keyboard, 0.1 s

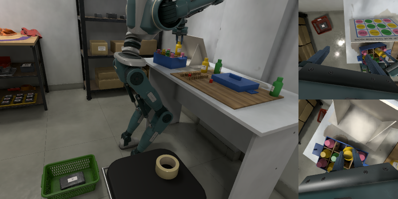R 250 187 1477, 13 91 38, 94 0 -34, 25. L 256 11 1752, 1 100 0, 17 0 -99, 110. Base. Camera 1119, 3 43 90, 100 -7 0

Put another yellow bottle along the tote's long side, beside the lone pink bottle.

R> f5 x8
